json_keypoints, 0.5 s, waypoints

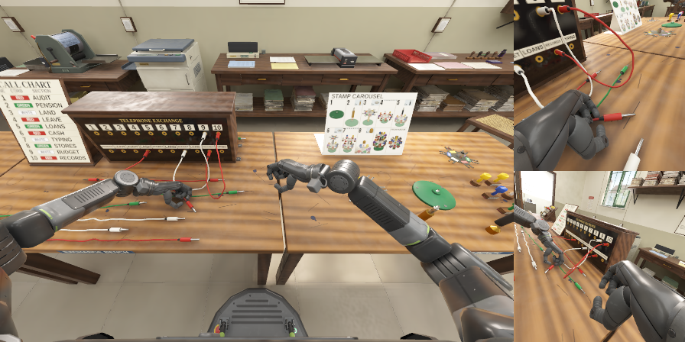R 447 -51 154, 2 53 -85, 76 54 36, 7, tips 18 31 106, 18 63 108, 7 44 74, -10 40 66, -21 39 59. L 467 295 0, -28 -43 -86, -84 55 0, 6, tips 17 -32 106, 18 -63 108, 7 -44 74, -10 -40 67, -22 -39 62. Base. Head 0 46. Camera 83 1 609, 68 0 -73, 0 -100 0
{"right": {"points": [444.3, -114.3, 256.2, 436.4, -58.0, 149.7, 457.1, -43.4, 159.3], "thumb": [17.6, 30.9, 106.3], "index": [17.9, 62.6, 107.7], "middle": [6.6, 43.6, 73.9], "ring": [-9.7, 40.4, 66.3], "little": [-21.4, 38.7, 59.3]}, "left": {"points": [500.3, 346.4, 102.9, 456.0, 302.6, -0.5, 477.9, 288.1, -0.5], "thumb": [17.5, -31.8, 106.2], "index": [18.1, -62.5, 107.5], "middle": [6.5, -43.6, 73.8], "ring": [-9.8, -39.7, 67.3], "little": [-21.7, -38.9, 62.3]}, "base": [0.0, 0.0, 0.000], "head": [0.001, 0.800]}

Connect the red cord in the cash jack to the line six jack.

{"right": {"points": [444.9, -114.3, 256.1, 436.9, -58.2, 149.4, 457.7, -43.4, 159.1], "thumb": [17.7, 30.6, 106.4], "index": [18.0, 62.7, 107.5], "middle": [6.6, 43.6, 74.1], "ring": [-9.7, 40.4, 66.4], "little": [-21.0, 38.8, 58.7]}, "left": {"points": [514.7, 327.7, 99.1, 461.4, 294.5, -4.1, 480.2, 275.5, -4.2], "thumb": [17.6, -31.4, 106.0], "index": [17.4, -62.7, 107.6], "middle": [6.5, -43.7, 73.2], "ring": [-10.7, -40.7, 67.2], "little": [-20.8, -38.9, 60.1]}, "base": [0.0, 0.2, 0.000]}
